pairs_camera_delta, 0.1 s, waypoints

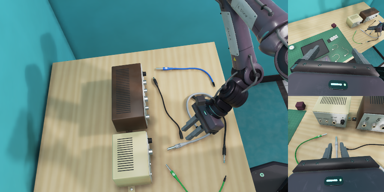R 148 124 994, -59 63 51, -32 -76 57, 26. L 269 400 470, -56 12 82, 48 -76 44, 110. Camera 1787, -12 -56 -82

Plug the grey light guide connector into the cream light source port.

R: position x=+14 y=+7 z=+11 rotation rx=+0.7 ry=+1.1 rz=+1.5 | L: position x=+3 y=-1 z=-1 rotation rx=+0.0 ry=-0.1 rz=+0.1
